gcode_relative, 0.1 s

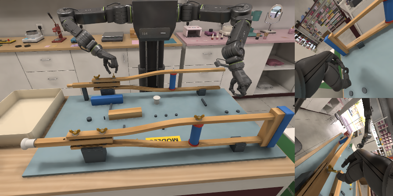R 398 -251 191, 30 12 -95, -3 99 11, 10, tips 13 24 104, 13 55 105, 6 36 62, -8 34 55, -18 33 50. L 604 326 141, 1 0 -100, -96 -29 -1, 9, tips 15 -24 91, 15 -52 92, 5 -38 54, -8 -35 49, -18 -35 44. Base. Camera 1207 -118 551, -83 5 -55, 7 100 -1

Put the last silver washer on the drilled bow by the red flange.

T1 G91 G1 X0.0 Y0.0 Z0.0 A0.0 B0.0 C0.0 S10.2
T2 G91 G1 X-11.6 Y-13.2 Z11.9 A0.0 B0.0 C0.7 S0.0
